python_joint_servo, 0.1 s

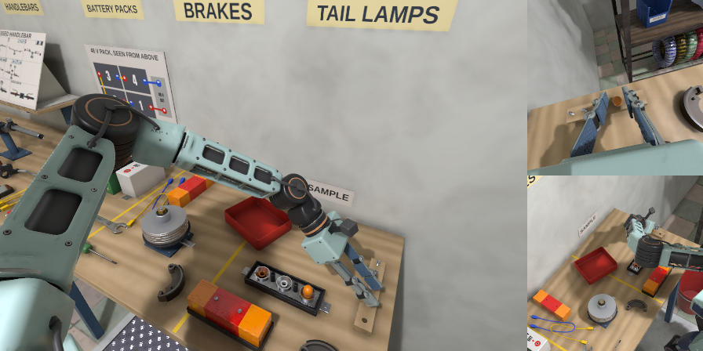R joints -54 74 -62 102 23 31 -104, 565 -108 65, 18 -71 -69, -97 -24 0, 34. Torso joints 388. Camera 135 -193 608, 61 57 -55, 68 -73 -1
arm.servo_j([-0.939, 1.289, -1.078, 1.778, 0.407, 0.537, -1.807])
arm.gripper.move(0.034)
torso.move(0.388)

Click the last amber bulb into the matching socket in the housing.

arm.servo_j([-0.930, 1.313, -1.059, 1.771, 0.414, 0.515, -1.791])
